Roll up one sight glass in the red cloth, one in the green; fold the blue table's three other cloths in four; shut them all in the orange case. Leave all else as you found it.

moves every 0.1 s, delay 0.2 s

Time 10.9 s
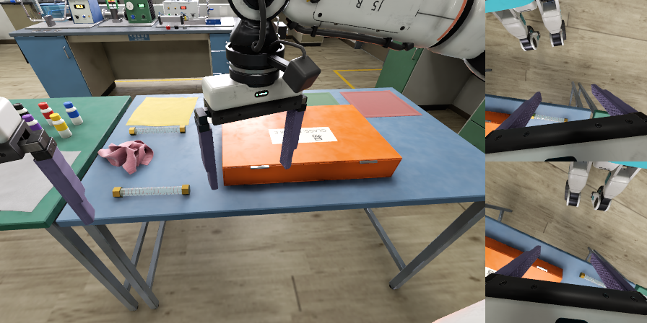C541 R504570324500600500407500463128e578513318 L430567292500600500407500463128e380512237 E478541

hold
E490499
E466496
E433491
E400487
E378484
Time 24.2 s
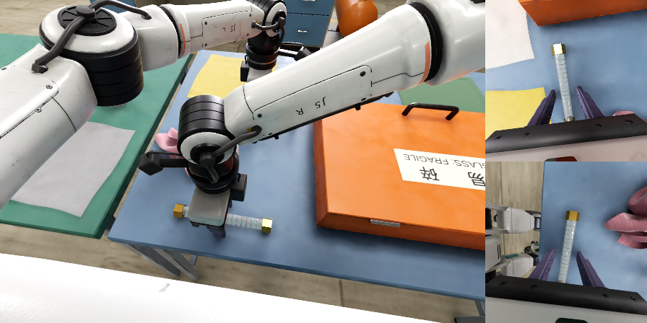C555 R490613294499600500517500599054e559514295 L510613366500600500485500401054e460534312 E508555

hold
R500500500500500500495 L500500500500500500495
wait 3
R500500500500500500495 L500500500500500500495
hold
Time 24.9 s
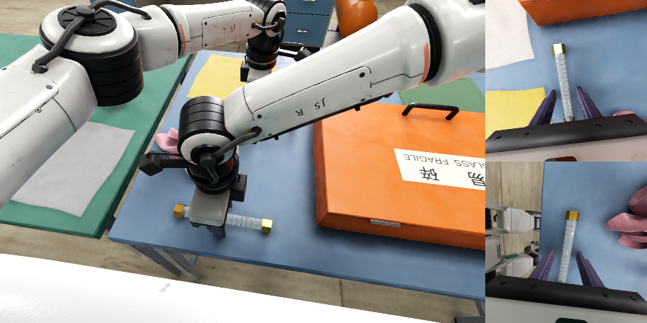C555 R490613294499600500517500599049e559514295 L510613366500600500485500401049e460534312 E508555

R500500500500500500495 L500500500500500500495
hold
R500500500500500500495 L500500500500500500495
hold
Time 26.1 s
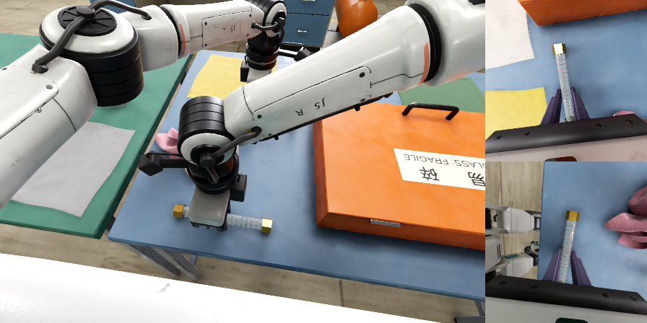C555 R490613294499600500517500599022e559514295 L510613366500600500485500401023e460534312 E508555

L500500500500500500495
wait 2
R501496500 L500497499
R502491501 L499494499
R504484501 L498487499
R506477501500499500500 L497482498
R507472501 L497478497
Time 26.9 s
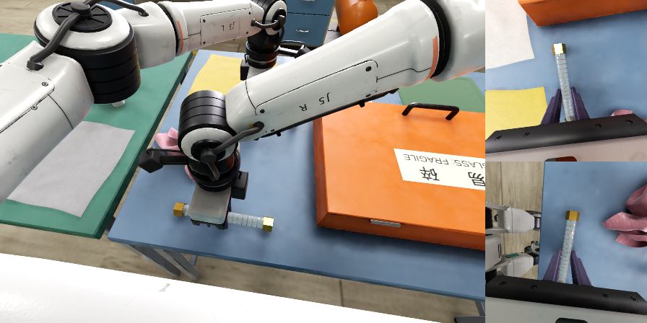C555 R491610294499600500517500599022e559513295 L510611365499600500485500401022e459533312 E508555

R508468502499499499500 L497476497499500499500
R509468502 L495475496
R511469503500499499500 L494475495e489481501
R517472506 L490477490500499500500
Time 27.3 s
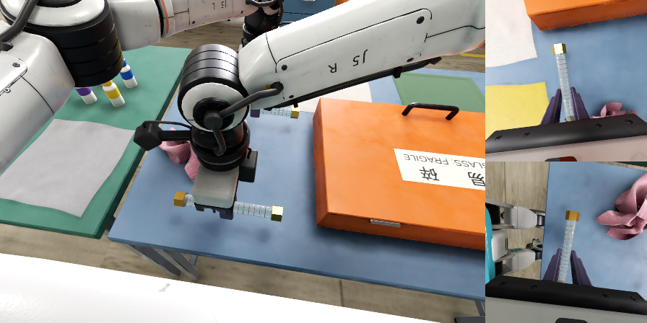C555 R495596295500600499515501599022e566505292 L508600364500600500485500401022e454527313 E508555

R524476509500499500500 L485478485
R532481513 L478480479
R538485515e536495488 L473481475
R543487517e537496485 L470482472
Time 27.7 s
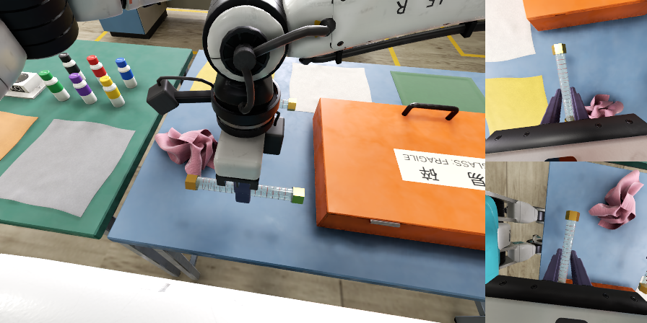C555 R505586299500600500514500599022e577501289 L502591358500600500486500401022e441518313 E508555

R544488518e537499484 L470483470
R545489518e535502484 L470483470
R545488518e533502483 L469482470
R545488518e530502482 L469482470
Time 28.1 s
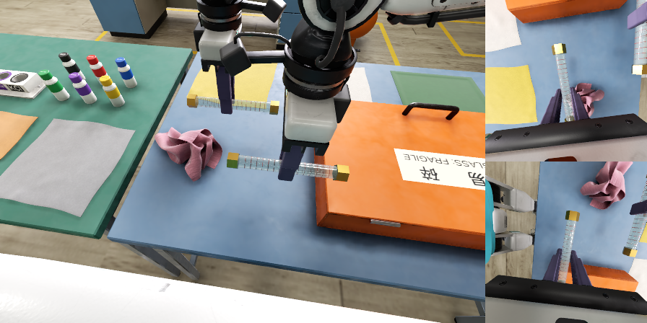C555 R524580306500600500514500599022e594501282 L489583345501600501486501401022e422511309 E508555

R544488518 L470483471
R540489516 L473485474
R534491513 L477487478
R524494510 L483491484
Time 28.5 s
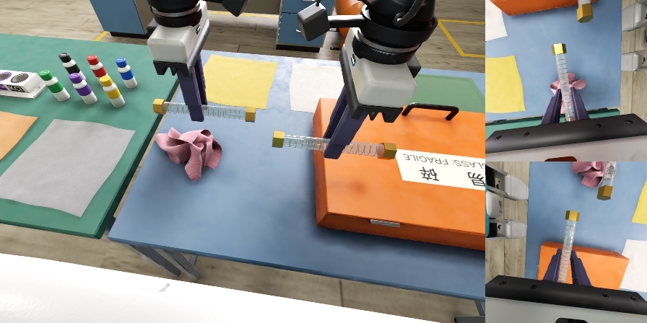C555 R541576313500600500514500599022e604502276 L477577334501600500486501401022e410508304 E508555

R514496506 L489494490
R507498503 L495497496
hold
hold
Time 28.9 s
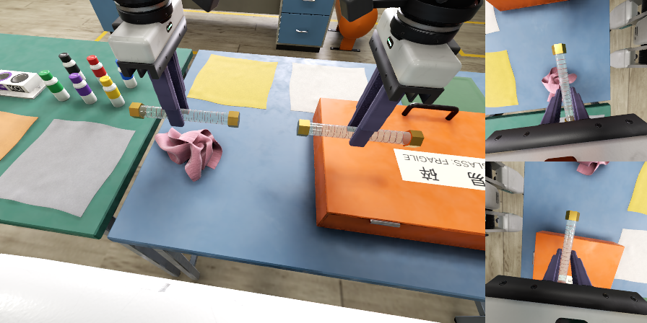C555 R550573317500600500514500599022e609504272 L471574328500600500486500401022e402507299 E508555

hold
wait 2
B499500498
B497500493
B495500486
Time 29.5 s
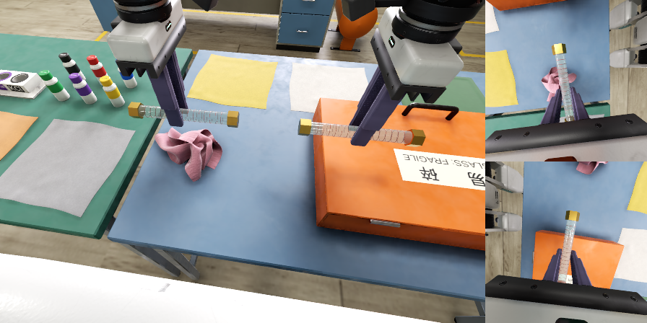C555 R550573317500600500514500599022e610504271 L471574328500600500486500401022e401507299 E508555

B492500479
L501499499 B489500471
L501499499 B487501464
R501499499 B485501457
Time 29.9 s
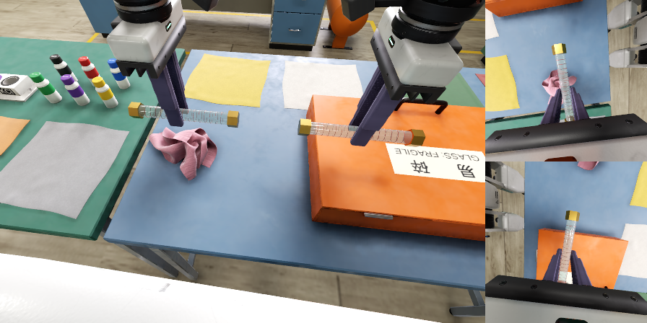C555 R550574317500600500514500599022e610504271 L471574328500600500486500401022e401507299 E508555

B482501451
B480501445
B478501440
R500500499 B476501435
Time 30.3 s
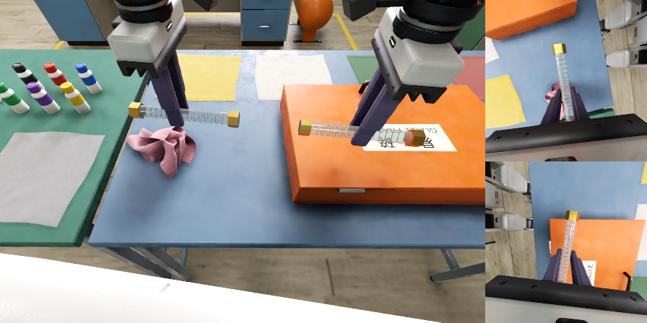C555 R550574317500600500514500599022e610504271 L471574328500600499486499401022e402507299 E508555

L501500500 B474501430
B473502426
B472502423
B471502421
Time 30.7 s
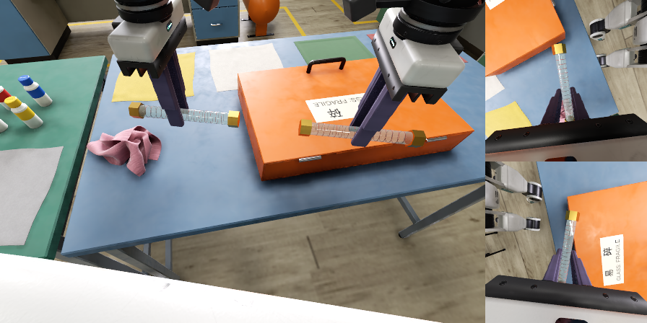C555 R550574317500600500514500599022e610504271 L471574328500600499486499401022e402507299 E508555

B470502419
B470503417
B470503417
R500499500 B470502417
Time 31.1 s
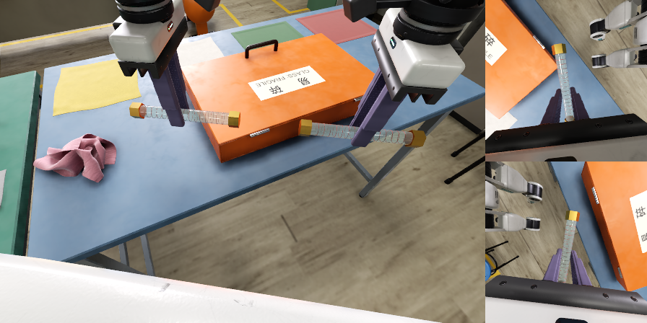C555 R550574317500600500514500599022e610504271 L471574328500600499486499401022e402507300 E508555

L500499500 B470502418
B470502419
B471502421
B472502424
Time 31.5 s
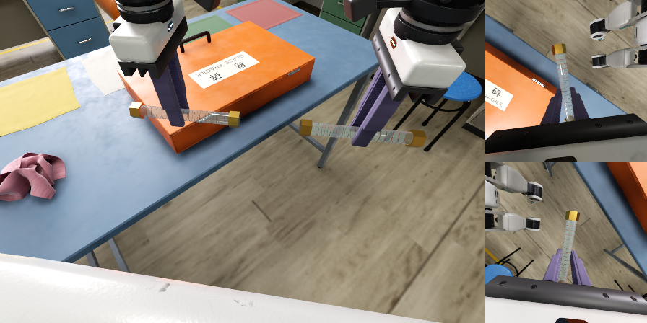C555 R550574317500600500514500599022e611504266 L471574328500600499486499401022e404507301 E508555

B474502428
B475502432
B477501436
B479501441
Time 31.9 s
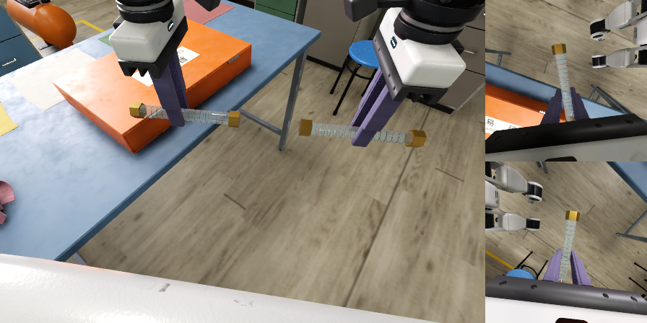C555 R550574317500600500514500599022e610504271 L471574328500600500486500401022e402507300 E508555

B481501447
L499500500 B482501453
R499499500 B485501460
R499499500 B488500466
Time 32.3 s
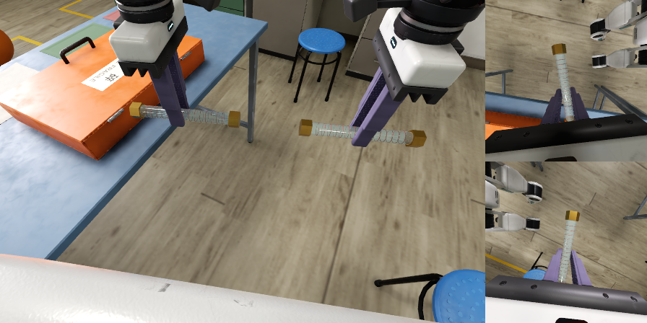C555 R550574317500600500514500599022e610504271 L471574328500600500486500401022e402507300 E508555

B490500473
B493500481
R499500500 L499499500 B496500488
L498500500
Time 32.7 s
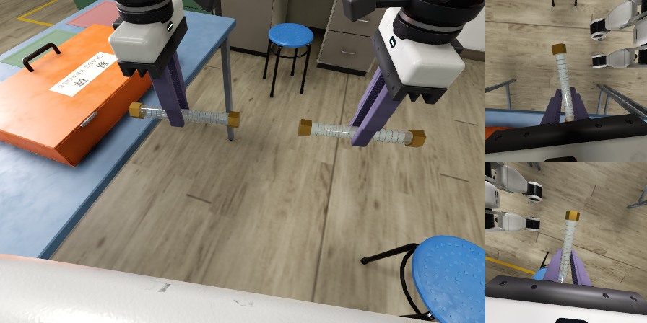C555 R550573317500600500514500599022e610504271 L471574328500600500486500401022e402507299 E508555

B502500499
B507500500
B512500499
B516500499
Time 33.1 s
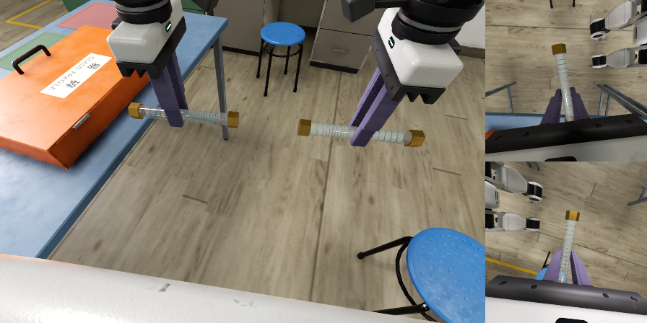C555 R550574317500600500514500599022e610504272 L471574328500600500486500401022e401507300 E508555

B521500498
L500499500 B526500498
B531500497
B535500497
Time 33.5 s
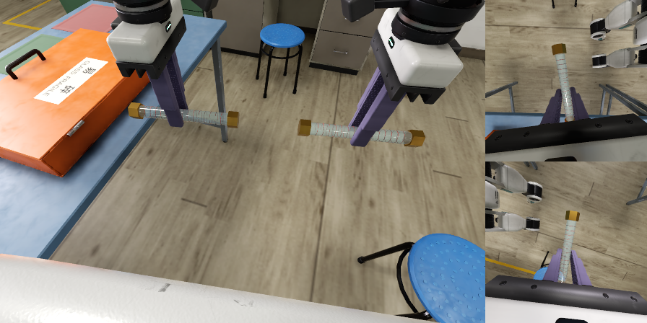C555 R550574317500600500514500599022e610504272 L471574328500600500486500401022e401507300 E508555

B539500497
B543500496
B547500496
B551500496
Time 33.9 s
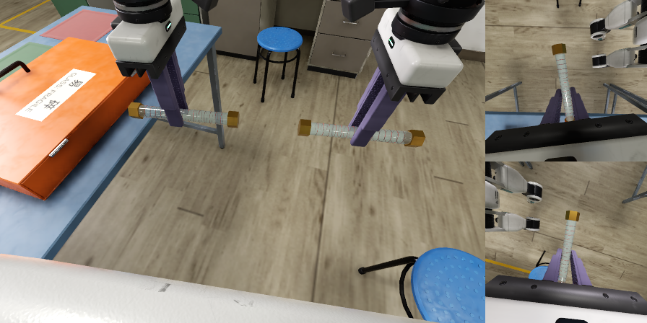C555 R550574317500600500514500599022e610504272 L471574328500600500486500401022e401507300 E508555

B554499495
B557499495
B560500495
B563500495
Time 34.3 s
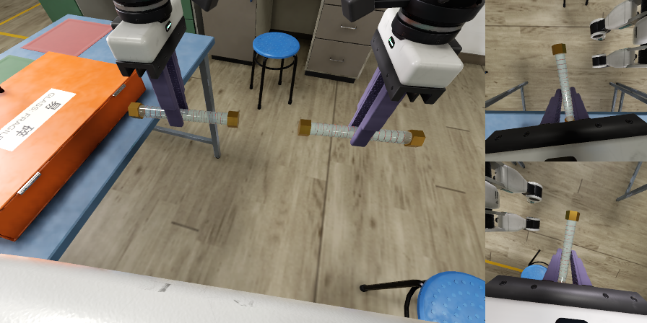C555 R550574317500600500514500599022e610504271 L471574328500600500486500401022e401507299 E508555

B566500494
B568500494
B570499494
B571499494
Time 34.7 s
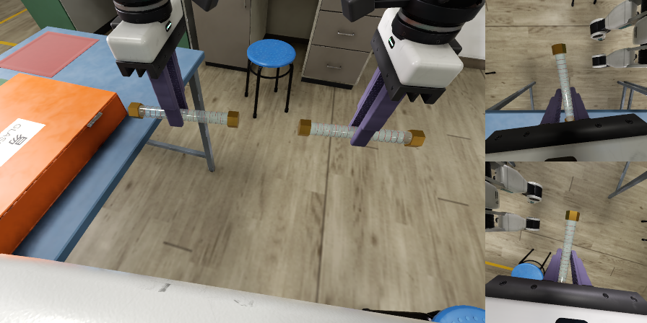C555 R550574317500600500514500599022e610504271 L471574328500600500486500401022e401507299 E508555

B572500494
B574500494
B575500494
B575499493
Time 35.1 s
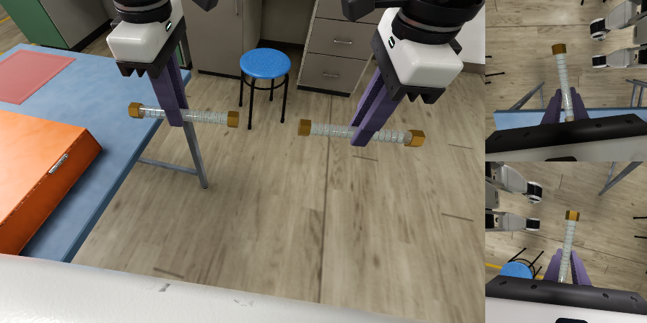C555 R550574317500600500514500599022e610504275 L471574328500600500486500401022e402507304 E508555

R500499500 B574499493
B574499494
B573500494
B573500494
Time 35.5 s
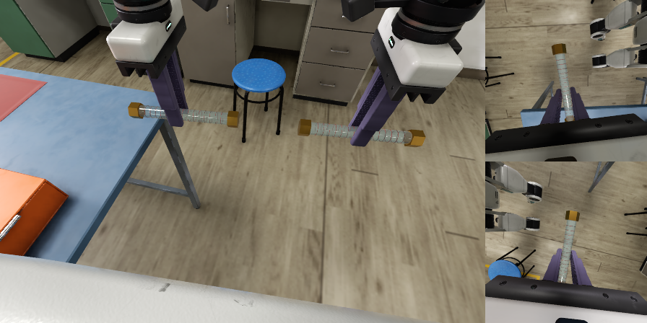C555 R550574317500600500514500599022e610504271 L471574328500600500486500401022e401507299 E508555

B572500494
B570500494
B568499494
B566499494
